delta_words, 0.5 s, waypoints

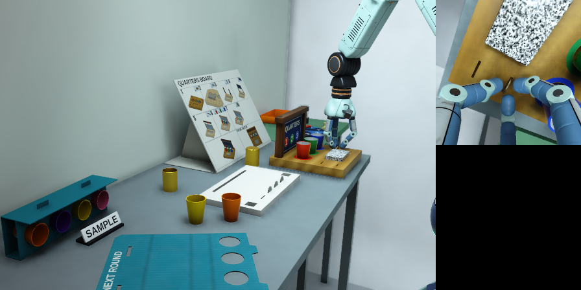R 384 351 1307, 0 100 0, -86 0 51, 15, tips 0 -16 146, 13 7 146, -13 7 146. Base. Camera 398, 0 26 96, 100 -1 0

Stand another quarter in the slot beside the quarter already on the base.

R left 2 away 2 open 1t500500500i501501500m500500500 B500500500
